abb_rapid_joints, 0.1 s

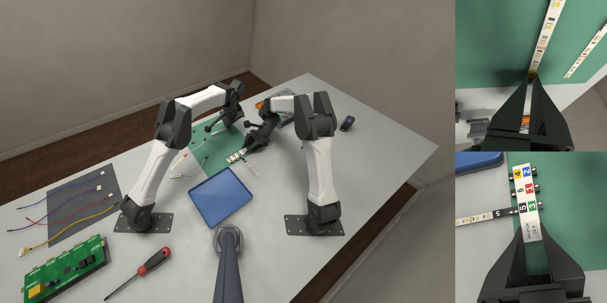R joints 16 46 81 70 53 63, 379 -72 15, -38 52 -76, 80 60 0, 25. L joints 35 53 51 53 93 -26, 519 13 20, 34 -18 -92, 83 52 20, 9. Camera -87 1 634, 59 1 -81, 2 -100 0
T_ROB_R: MoveAbsJ [15.5,45.9,80.9,70.0,52.9,63.1], vmax, fine, tool0;
T_ROB_R: g_MoveTo 24.9;
T_ROB_L: MoveAbsJ [34.8,53.2,50.9,53.3,92.5,-25.9], vmax, fine, tool0;
T_ROB_L: g_MoveTo 9.1;

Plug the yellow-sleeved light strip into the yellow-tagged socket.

T_ROB_R: g_MoveTo 14.9;
T_ROB_L: MoveAbsJ [36.9,46.3,60.2,53.0,97.7,-12.1], vmax, fine, tool0;
T_ROB_L: g_MoveTo 0.0;
